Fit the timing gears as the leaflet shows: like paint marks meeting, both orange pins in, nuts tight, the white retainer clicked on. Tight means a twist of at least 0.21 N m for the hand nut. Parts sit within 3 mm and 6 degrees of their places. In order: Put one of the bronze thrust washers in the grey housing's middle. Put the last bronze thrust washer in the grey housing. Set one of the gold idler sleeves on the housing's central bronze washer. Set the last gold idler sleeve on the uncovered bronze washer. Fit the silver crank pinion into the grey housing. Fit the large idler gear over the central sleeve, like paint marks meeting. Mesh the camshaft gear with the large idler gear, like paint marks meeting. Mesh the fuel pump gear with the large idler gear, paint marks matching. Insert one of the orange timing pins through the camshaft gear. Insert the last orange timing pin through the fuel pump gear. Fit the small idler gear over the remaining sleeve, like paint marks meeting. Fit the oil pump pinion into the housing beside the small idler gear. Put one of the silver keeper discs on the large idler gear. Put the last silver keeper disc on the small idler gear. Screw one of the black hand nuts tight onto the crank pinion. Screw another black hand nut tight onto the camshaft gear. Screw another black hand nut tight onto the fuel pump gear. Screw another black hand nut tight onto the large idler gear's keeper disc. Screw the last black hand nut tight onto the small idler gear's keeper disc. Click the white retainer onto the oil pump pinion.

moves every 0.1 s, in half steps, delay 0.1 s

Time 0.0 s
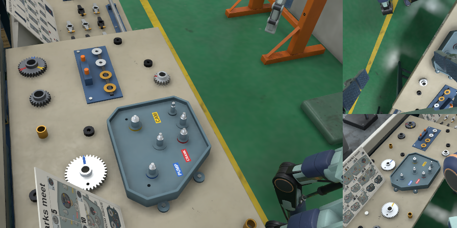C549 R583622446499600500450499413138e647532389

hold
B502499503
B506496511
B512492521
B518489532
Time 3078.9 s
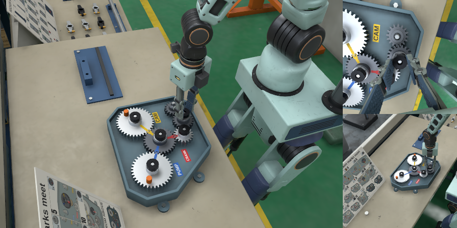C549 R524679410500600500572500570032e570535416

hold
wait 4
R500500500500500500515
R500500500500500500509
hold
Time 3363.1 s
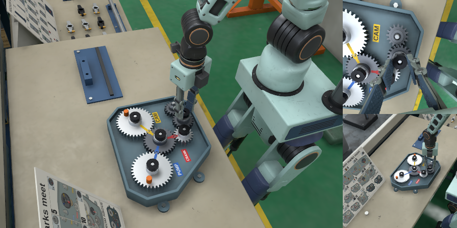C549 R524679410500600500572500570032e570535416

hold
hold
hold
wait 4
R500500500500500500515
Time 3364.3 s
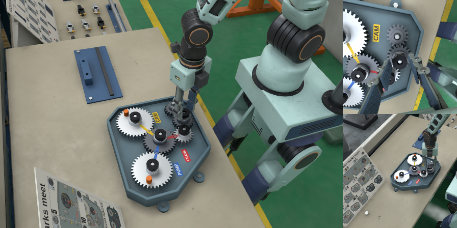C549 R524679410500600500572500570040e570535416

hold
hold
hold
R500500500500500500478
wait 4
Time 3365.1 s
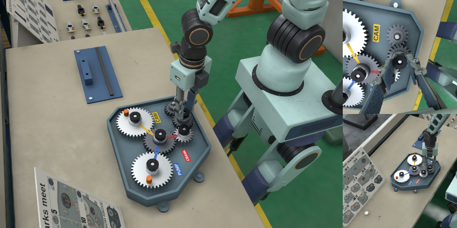C549 R524679410500600500572500570032e570535416

hold
hold
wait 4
R500500500500500500515
R500500500500500500509
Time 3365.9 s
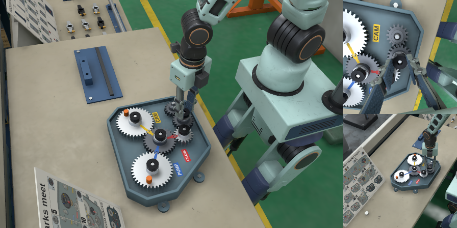C549 R524679410500600500572500570031e570535416

hold
hold
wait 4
R500500500500500500478
hold
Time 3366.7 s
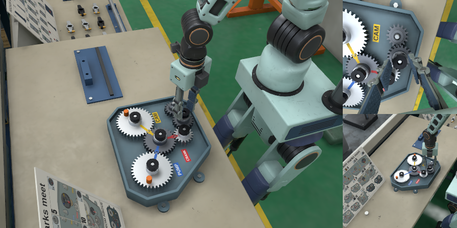C549 R524679410500600500572500570040e570535416

hold
hold
hold
hold
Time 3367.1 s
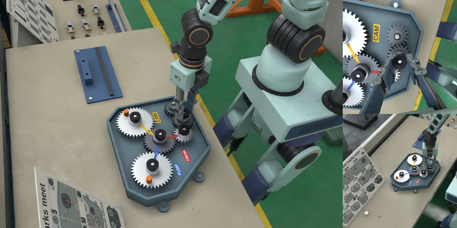C549 R524679410500600500572500570032e570535416

hold
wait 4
R500500500500500500515
R500500500500500500509
hold
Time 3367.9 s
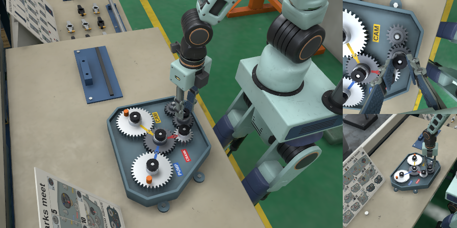C549 R524679410500600500572500570032e570535416

hold
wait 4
R500500500500500500478
hold
hold
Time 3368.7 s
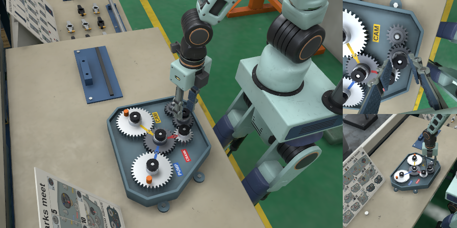C549 R524679410500600500572500570040e570535416

hold
hold
hold
hold
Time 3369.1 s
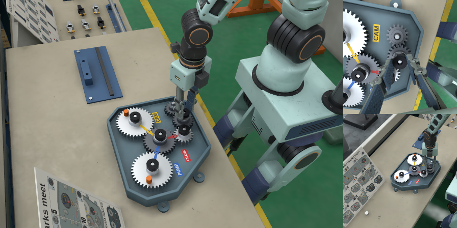C549 R524679410500600500572500570031e570535416

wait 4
R500500500500500500514
R500500500500500500509
hold
hold
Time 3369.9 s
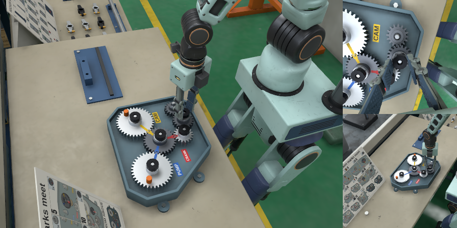C549 R524679410500600500572500570039e570535416

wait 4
R500500500500500500478
hold
hold
hold
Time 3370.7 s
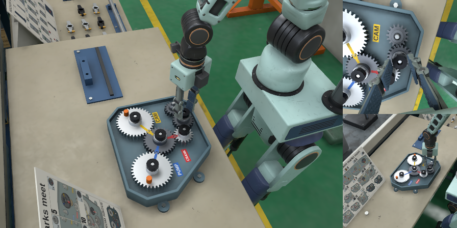C549 R524679410500600500572500570033e570535416

hold
hold
hold
hold
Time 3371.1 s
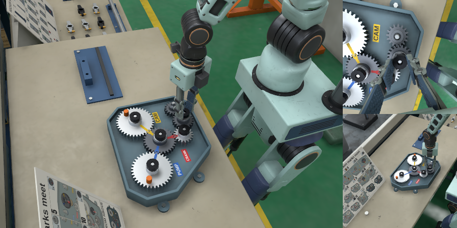C549 R524679410500600500572500570031e570535416

hold
hold
hold
R500500500500500500515
R500500500500500500509
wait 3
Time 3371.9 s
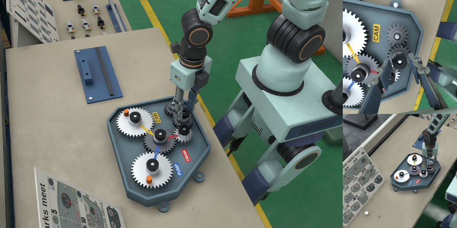C549 R524679410500600500572500570040e570535416

hold
hold
hold
R500500500500500500478
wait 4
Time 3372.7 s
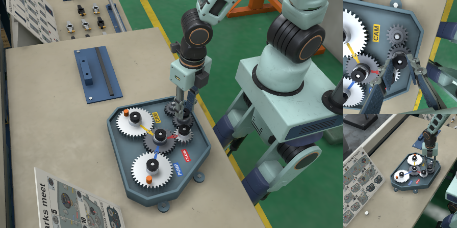C549 R524679410500600500572500570032e570535416

hold
hold
hold
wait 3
R500500500500500500514
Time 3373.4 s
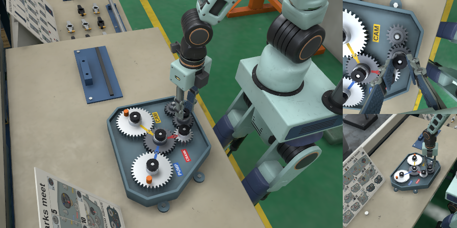C549 R524679410500600500572500570031e570535416

R500500500500500500509
hold
hold
hold
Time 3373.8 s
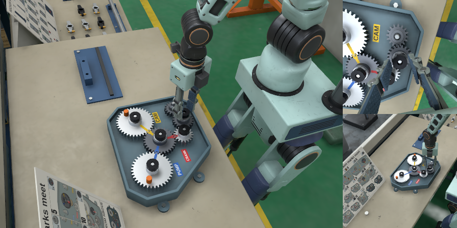C549 R524679410500600500572500570040e570535416

hold
hold
hold
R500500500500500500478
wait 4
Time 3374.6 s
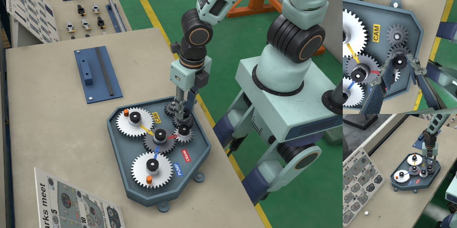C549 R524679410500600500572500570032e570535416

hold
hold
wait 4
R500500500500500500515
R500500500500500500509
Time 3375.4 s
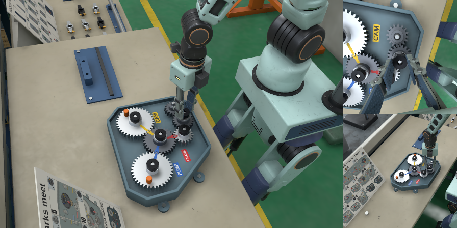C549 R524679410500600500572500570031e570535416

hold
hold
hold
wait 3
R500500500500500500478
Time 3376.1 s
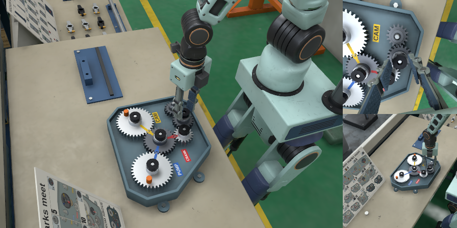C549 R524679410500600500572500570040e570535416

hold
hold
hold
hold
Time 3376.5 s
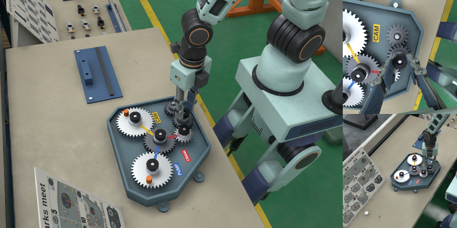C549 R524679410500600500572500570032e570535416

hold
hold
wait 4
R500500500500500500515
R500500500500500500509
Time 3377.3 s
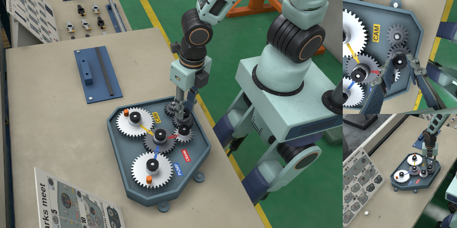C549 R524679410500600500572500570031e570535416

hold
hold
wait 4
R500500500500500500478
hold
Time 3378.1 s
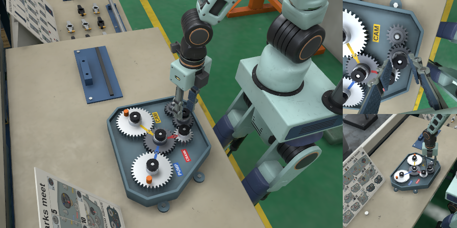C549 R524679410500600500572500570040e570535416

hold
hold
hold
hold
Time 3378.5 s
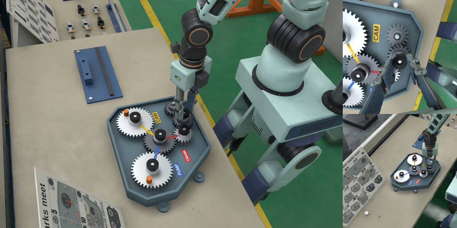C549 R524679410500600500572500570032e570535416

hold
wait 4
R500500500500500500514
R500500500500500500509
hold
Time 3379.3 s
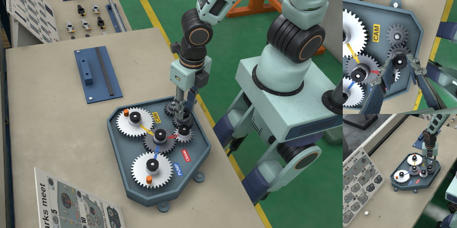C549 R524679410500600500572500570036e570535416

hold
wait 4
R500500500500500500478
hold
hold
